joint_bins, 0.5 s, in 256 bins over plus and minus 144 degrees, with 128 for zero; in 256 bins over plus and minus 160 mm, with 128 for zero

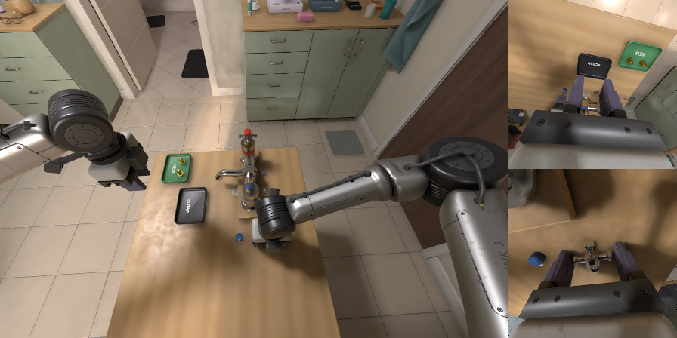R joints 90 25 -113 121 78 -70 99, 376 -57 15, 0 0 -100, 0 -100 0, 68. L joints 95 52 -86 112 96 -96 -29, 478 244 206, 0 0 -100, 100 1 0, 28. Torso joints 305. Base. Camera 231 -4 592, 56 -4 -83, -6 -100 0

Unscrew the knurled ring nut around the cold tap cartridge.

134 129 132 131 136 125 128 152 128 128 128 128 128 128 128 77 127 128 128 128
